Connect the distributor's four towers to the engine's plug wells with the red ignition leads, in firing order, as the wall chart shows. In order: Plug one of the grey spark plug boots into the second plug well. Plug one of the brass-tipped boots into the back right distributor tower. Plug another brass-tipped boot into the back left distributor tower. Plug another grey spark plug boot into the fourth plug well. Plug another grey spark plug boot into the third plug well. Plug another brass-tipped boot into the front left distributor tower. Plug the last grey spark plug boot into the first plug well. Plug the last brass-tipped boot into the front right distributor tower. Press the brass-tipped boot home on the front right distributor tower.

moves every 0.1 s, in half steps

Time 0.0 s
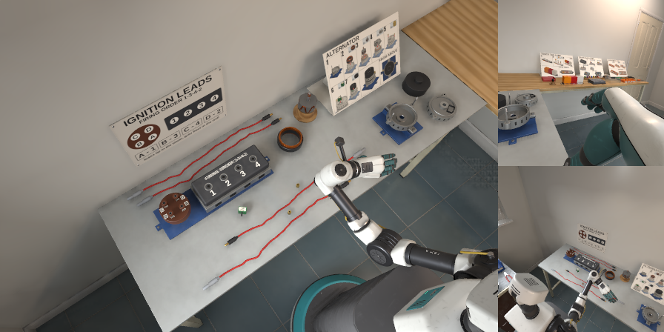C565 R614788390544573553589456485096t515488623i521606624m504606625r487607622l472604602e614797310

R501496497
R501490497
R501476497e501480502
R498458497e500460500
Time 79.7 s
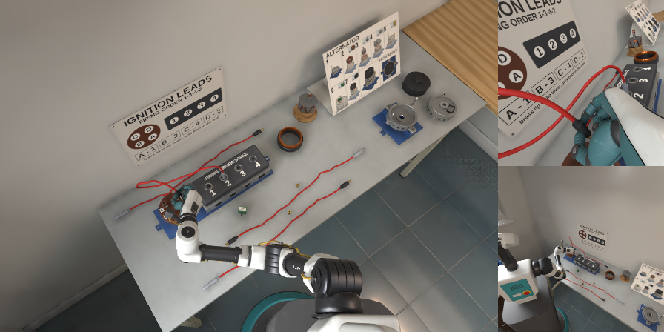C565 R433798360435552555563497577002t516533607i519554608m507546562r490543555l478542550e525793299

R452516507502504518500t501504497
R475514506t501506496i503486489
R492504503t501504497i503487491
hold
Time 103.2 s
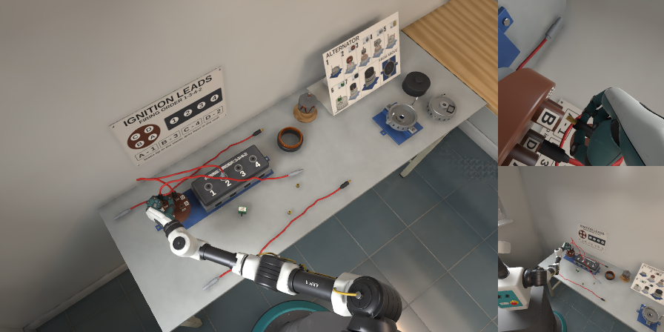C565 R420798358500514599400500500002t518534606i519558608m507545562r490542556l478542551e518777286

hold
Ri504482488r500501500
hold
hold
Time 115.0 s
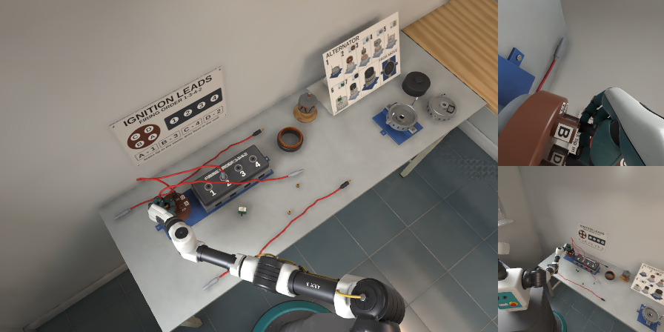C565 R420808357499543590400498500002t510535604i518559609m507545562r490543556l478542550e515774285

hold
R504542495
R505526497504500495500
R504514500508500495500
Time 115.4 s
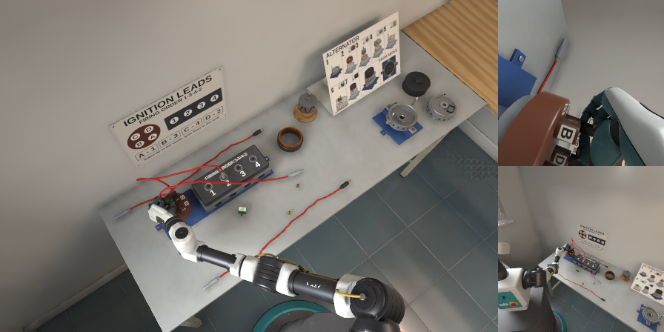C565 R421809357499542591400498500002t511535605i518559609m507545562r490543556l478542550e516774285

R503506498511500495500
R503500498511502495500
R503500498
hold
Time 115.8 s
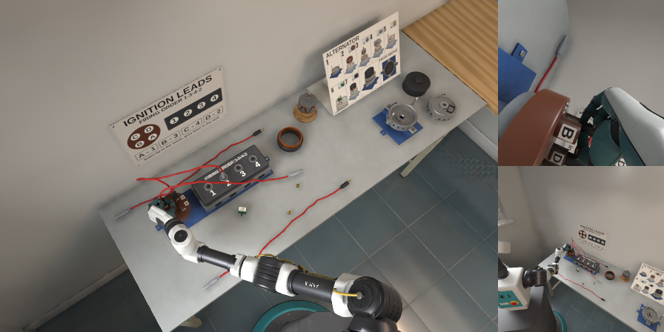C565 R421808357501536593400500501002t512534605i518558609m507545562r490543556l478542550e517776284

R502500496502500499500
hold
hold
R503502498
R503498498
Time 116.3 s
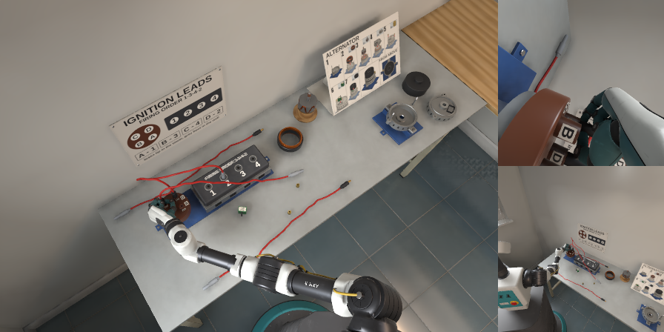C565 R421808357500536593400500501002t513534605i518558609m507545562r490543556l478542550e517776284

R503492498
R502488496
hold
hold
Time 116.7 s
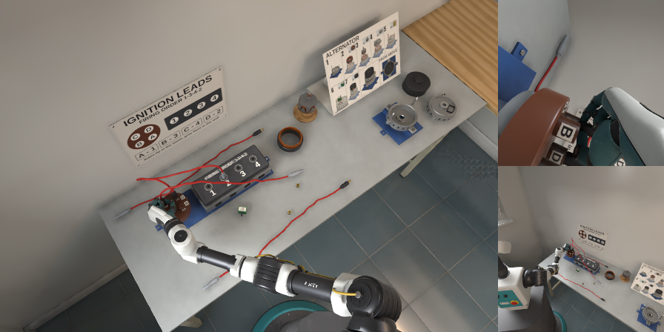C565 R421808357501536593400500501002t514534605i518558609m507545562r490543556l478542550e517776284

hold
R502494496t502510495i502489493
R502498496t499500500i500499500
Rt500498500i500502500
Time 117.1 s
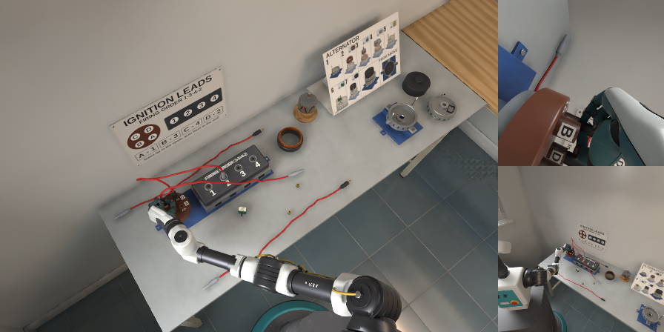C565 R421808357501536593400500501003t513534605i518560609m507545562r490543556l478542550e517776284

Rt500495501i500503499
R501496494t501489500i499511498m500499503r500499502l500499501
R502496492t502488500i499512498m500499506r500498504l501498505
R504492483t503494500i499508499r500499503l500499504
